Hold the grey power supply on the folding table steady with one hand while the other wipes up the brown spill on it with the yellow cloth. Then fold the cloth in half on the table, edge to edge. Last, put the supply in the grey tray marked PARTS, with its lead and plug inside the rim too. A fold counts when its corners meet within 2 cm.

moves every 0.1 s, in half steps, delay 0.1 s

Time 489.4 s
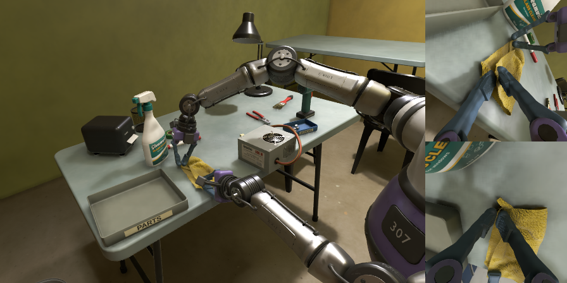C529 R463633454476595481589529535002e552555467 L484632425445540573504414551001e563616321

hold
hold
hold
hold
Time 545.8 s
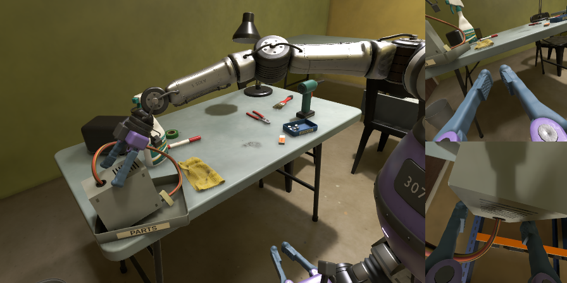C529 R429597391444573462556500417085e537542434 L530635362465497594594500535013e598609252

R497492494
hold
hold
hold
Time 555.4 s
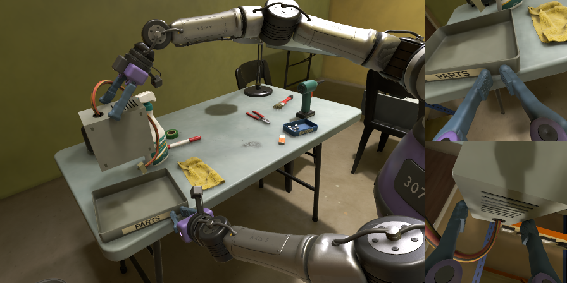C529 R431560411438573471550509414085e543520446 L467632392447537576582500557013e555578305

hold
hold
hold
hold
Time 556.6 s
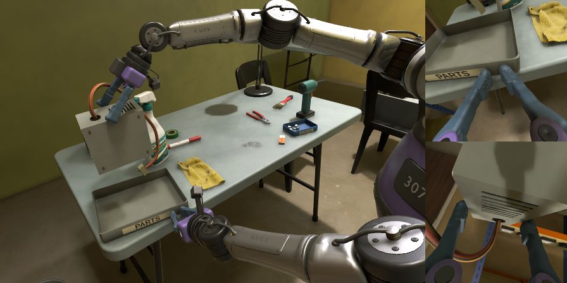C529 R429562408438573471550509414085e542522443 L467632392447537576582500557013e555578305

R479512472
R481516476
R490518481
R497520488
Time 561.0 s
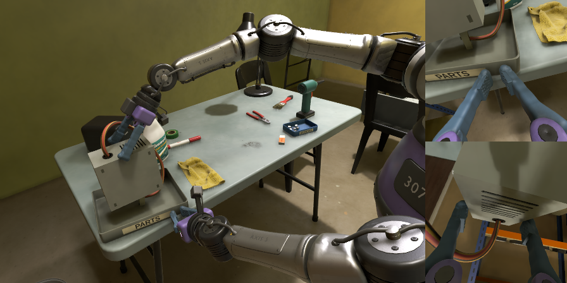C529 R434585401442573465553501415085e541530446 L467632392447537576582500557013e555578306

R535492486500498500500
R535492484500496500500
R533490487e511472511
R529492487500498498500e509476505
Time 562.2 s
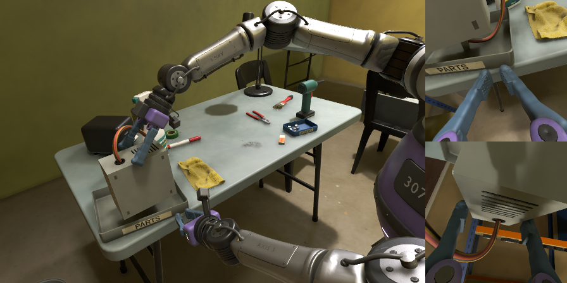C529 R443585393444573461555498417085e544523450 L472632388445537575581500559013e554578297

R493488454491496495500 L557494510502474504500
R491488451492496497500 L556494518504468504500
R491490451492498497500 L556496518505464506500
R491488453491498495500 L554494519505466506500
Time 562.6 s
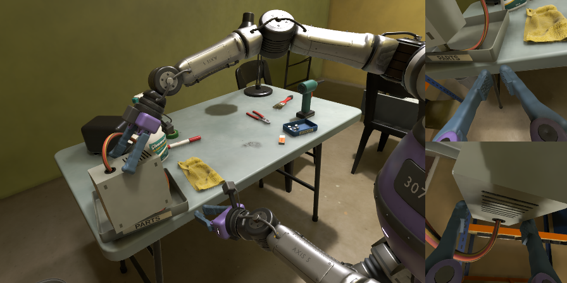C529 R441584382448573455557491419085e540527443 L485631390430534562567500575013e561592288

R494488462493498495500 L546494517504470504500
R495490472496498496500 L536496515502478504500
R499492486 L521498508500488502500
R502492496498500500500
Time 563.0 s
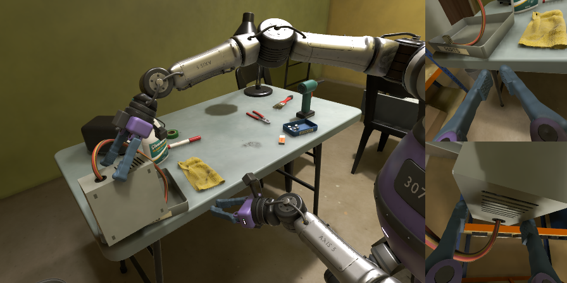C529 R439583374452573451558485420085e538532435 L494630393418531548551500586013e572604294

hold
hold
hold
hold
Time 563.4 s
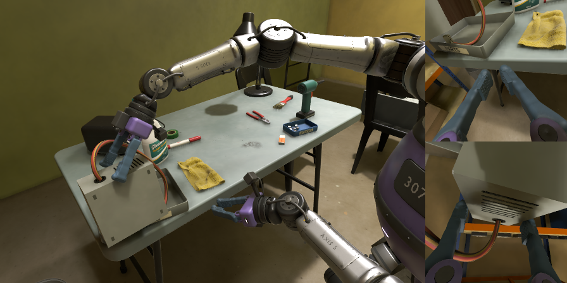C529 R439583374451572451558485420085e538532434 L494630394418531547550500587013e572605294

R512492495
R521492490
R525492487498500498500
R523494488
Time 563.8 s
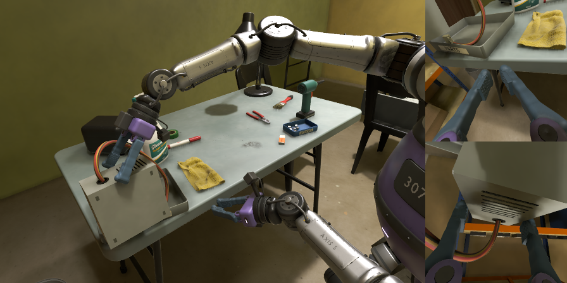C529 R441583373451572451558485420085e538530436 L494630394418531548550500587013e572605294

R519500492
R518506496
R512510499
R508512501
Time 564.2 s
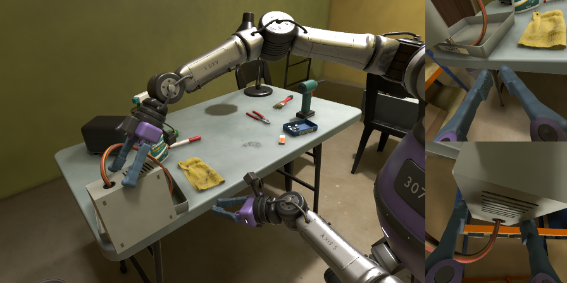C529 R444585371452572451558485420085e539528438 L494630394418531548550500587013e572605294

R503510508
R499504514
R494498519
R492494523
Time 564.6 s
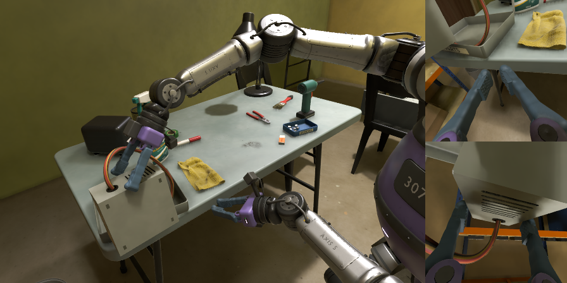C529 R445589373452572451558485420085e539530439 L494630394418531548550500587013e572605294

R490492525
R490492523
R492494523
R490492523
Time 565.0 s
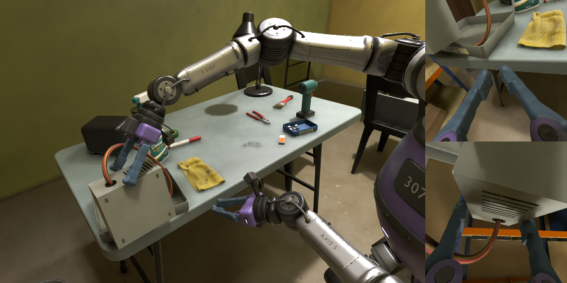C529 R442589378452572451558484420085e539532440 L494630394418531548550500587013e572605294

R490492525
R490492523
R492496523500502500500
R490496523
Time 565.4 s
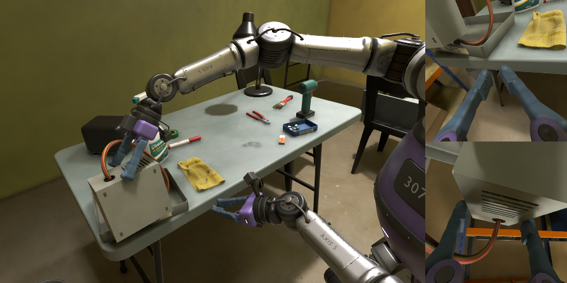C529 R439589383452572451558484420085e539534441 L494630394418531548550500587013e572605294

R490496523500502500500
R492494523
hold
R501494506
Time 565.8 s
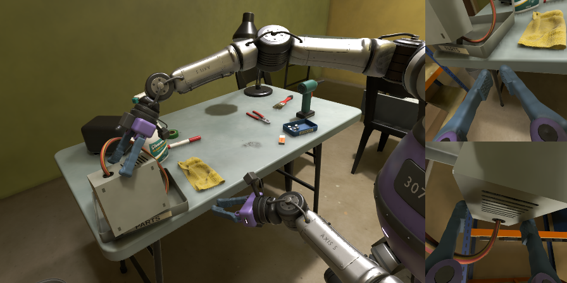C529 R437589388451573451557484419085e539536442 L494630394418531548550500587013e572605294

hold
hold
hold
R497492508500502502500
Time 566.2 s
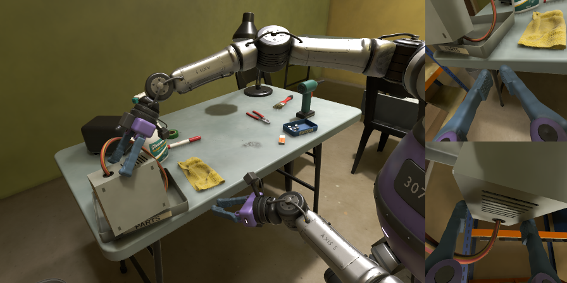C529 R437590388451573451557484419085e539536442 L494630394418531548550500587013e572605294

R492494519
R488496525500504500500
R488496525
R488494523500504500500
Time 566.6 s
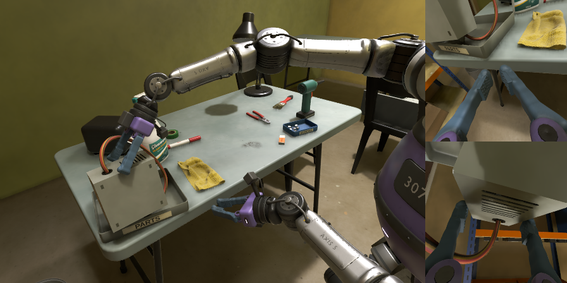C529 R435590392450572453555485418085e538538442 L494630394418531548550500587013e572605294

R488496525500504500500
R486496525498504500500
R488496525500504500500
R490498521
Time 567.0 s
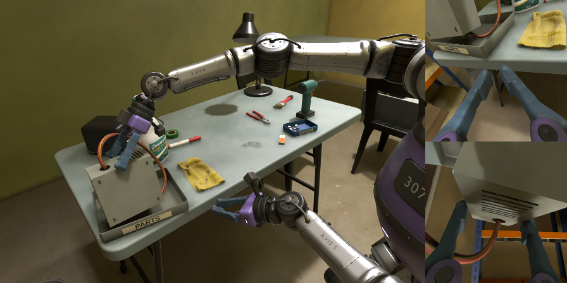C529 R431591397449572454553484417085e538540440 L494630394418531548550500587013e572605294

R492500519500502502500
R492502517500502502500
R492502517502502502500
R497502508502502502500
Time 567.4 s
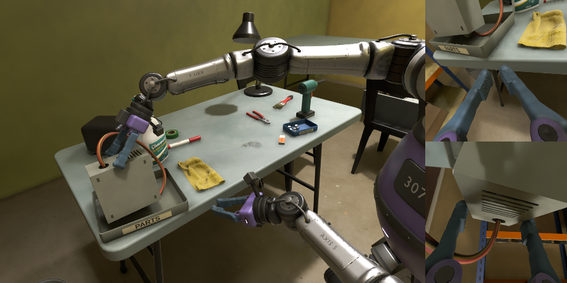C529 R429593401447572455552486416085e537543438 L494630394418531548550500587013e572605294

R500500502504502502500
R503498494504502504500
R509498485504500504500
R512498483504500504500
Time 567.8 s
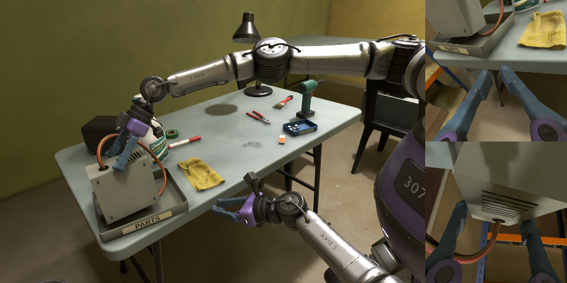C529 R429594401445573459551490415085e537543438 L494630394418531548550500587013e572605294

R511498485506502503500
R510496483504502502500
R512498481504500502500
R510498481504500504500
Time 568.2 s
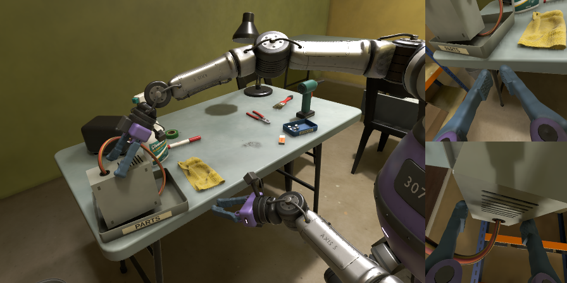C529 R431595397443573462551495414085e538540440 L494630394418531548550500587013e572605294

R509498485504500504500
R507496489
hold
hold
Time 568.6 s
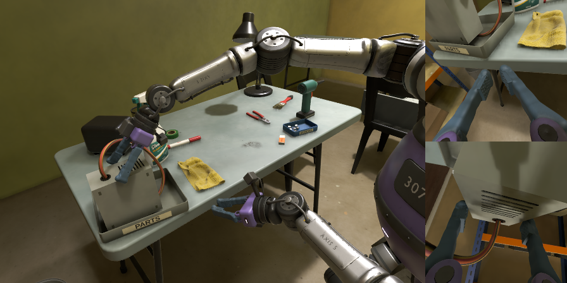C529 R432596394442573464551498414085e538537439 L494630394418531548550500587013e572605294

R502494502500502500500
hold
hold
hold
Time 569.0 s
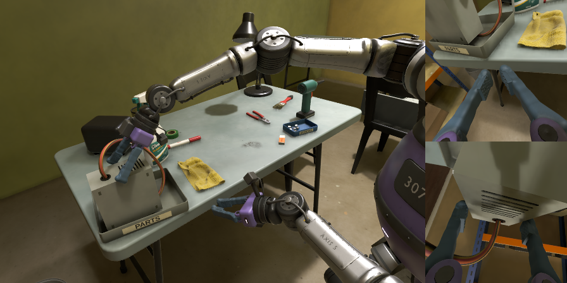C529 R432596394442573465550499414085e538537439 L494630394418531548550500587013e572605294

hold
hold
R502494502
hold
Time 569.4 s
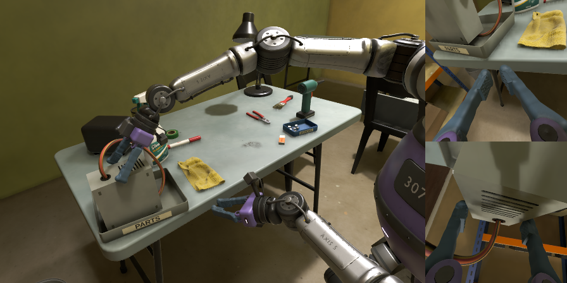C529 R432596394442573465550499414085e538537439 L494630394418531548550500587013e572605294

hold
hold
R502488504496498498500
R501480506494496497500
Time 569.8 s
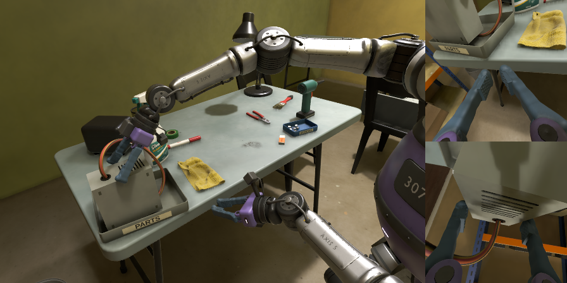C529 R432596394442573464551498414085e538537439 L494630394418531548550500587013e572605294

R499474508491496495500
R499472506489496495500
R499474508489496495500
R499478512492498497500
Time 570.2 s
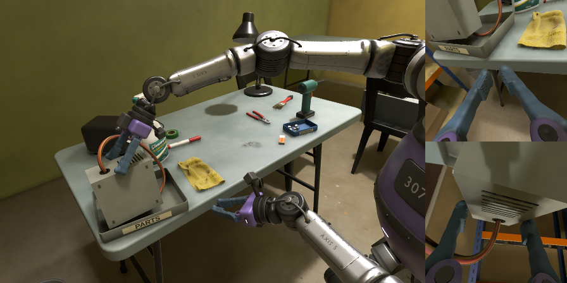C529 R431592396447573457553490416085e538539440 L494630394418531548550500587013e572605294

R500484516
R498490524500502500500
R499492526502502500500
R499494528502502502500
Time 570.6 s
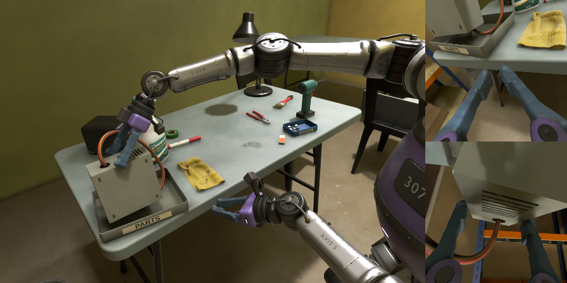C529 R431591400448573456553487416085e538541441 L494630394418531548550500587013e572605294

R499494526502504502500
R499494528
R499494526502502502500
R498494524
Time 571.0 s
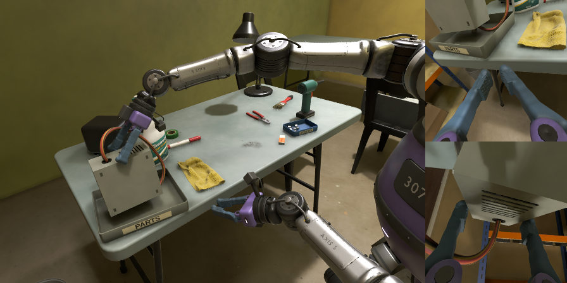C529 R430591406446573458551489415085e538541443 L494630394418531548550500587013e572605294

R501494512498502498500
R504494498496502496500
R504492481496500496500
R506490475494498497500
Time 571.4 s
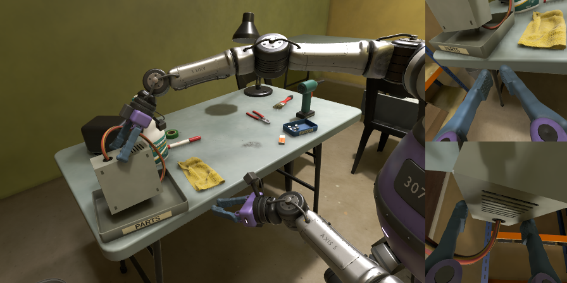C529 R430591407446573457550487415085e538541443 L494630394418531548550500587013e572605294

R508490475492498497500
R508492477492498497500
R505492485
hold
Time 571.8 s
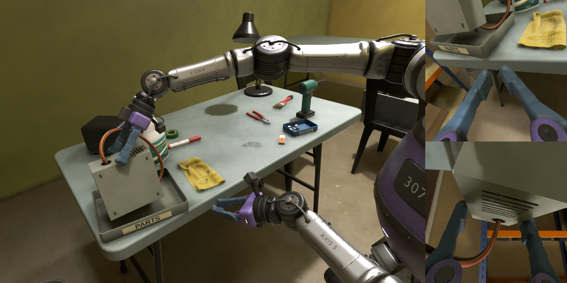C529 R431591402449572453551482416085e538542441 L494630394418531548550500587013e572605294

hold
hold
R502500498498502498500
R502508496
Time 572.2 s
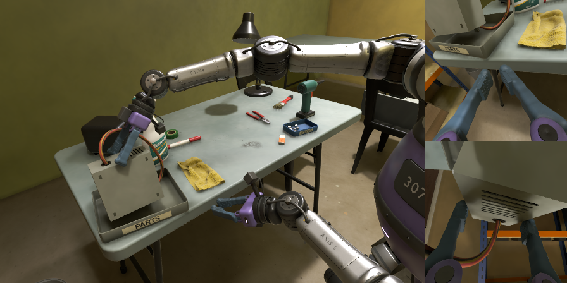C529 R431591402449572453551482416085e538542441 L494630394418531548550500587013e572605294

R501514494498502500500
R499512494
R501510494500502500500
R501506492
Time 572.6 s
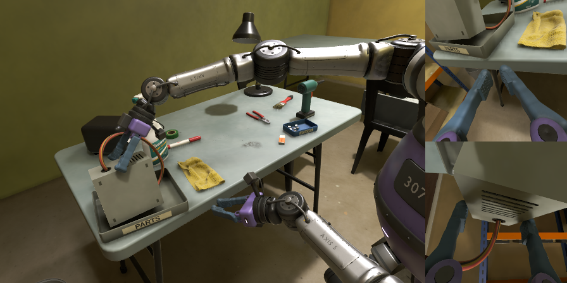C529 R430595401448572454550482415085e537545439 L494630394418531548550500587013e572605294

R503502492502502502500
R505498491504502504500
R505494491504500504500
R505494489504500504500
